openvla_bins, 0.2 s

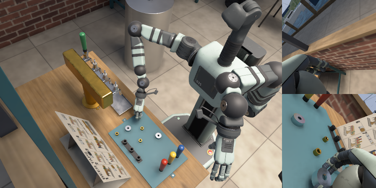R -10 123 1381, -8 64 76, -20 74 -65, 30, tips 13 18 104, 20 61 105, 5 60 105, -8 34 51. L 223 212 722, -7 58 81, 8 -81 59, 81, tips 13 10 103, 18 -89 104, 3 -89 105, -11 -90 102. Base. Camera 1237, 7 -58 -81

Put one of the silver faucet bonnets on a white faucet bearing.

124 101 110 128 125 124 48 128 128 128 128 128 128 128 128 128 128 129 127 128 128 128 128 128 128 255 128 128 128 128 128 128 128 128 128 128 128 128 128 128 128
